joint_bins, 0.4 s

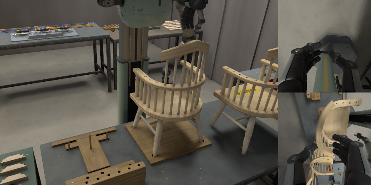R joints 135 -4 -119 77 -71 53 -17, 525 40 1304, -4 0 -100, -100 -7 4, 43, tips 0 -31 145, 23 30 147, 0 29 146, -23 30 146. L joints -10 29 -118 49 25 -24 -74, -140 296 534, 0 -2 -100, 100 1 0, 20, tips 0 20 145, 23 -18 146, 0 -18 146, -23 -18 146. Torso joints 877. Base. Camera 1446 -594 1566, -81 34 -48, 37 93 3

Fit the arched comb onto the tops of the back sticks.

146 167 140 194 140 117 160 87 128 128 128 128 128 128 128 128 128 128 128 128 128 128 128 127 128 129 129 41 128 128 128 128 128 128 128 128 128 128 128 128 128 128 128 128
